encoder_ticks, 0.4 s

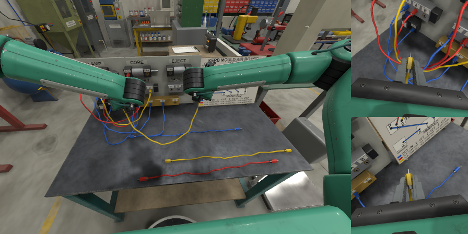R joints 110 33 -108 113 -119 95 -66, 628 -189 1010, 58 -40 -71, -56 -83 1, 15. L joints 124 24 -127 116 -110 87 -60, 602 190 1003, 56 49 -67, 55 -82 -13, 15. Torso joints 569. Base. Head -6 44. Camera 137 -9 1364, 71 -7 -70, -10 -100 0
3294,2422,815,3336,693,3129,1292,15,3455,2322,608,3370,796,3042,1361,15,569,0,0,2048,1984,2549

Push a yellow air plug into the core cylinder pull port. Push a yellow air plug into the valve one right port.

3289,2313,847,3235,694,3062,1191,0,3431,2422,610,3341,687,2941,1158,0,569,0,0,2048,1983,2549
